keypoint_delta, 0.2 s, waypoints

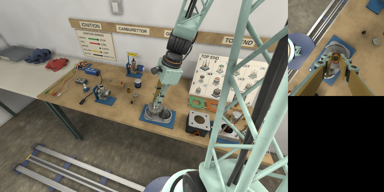R 72 526 483, -21 98 -4, -17 0 99, 24. Base. Camera 669, 0 71 70, 100 0 0

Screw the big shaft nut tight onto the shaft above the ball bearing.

R499502500504499489500500511 B500500500
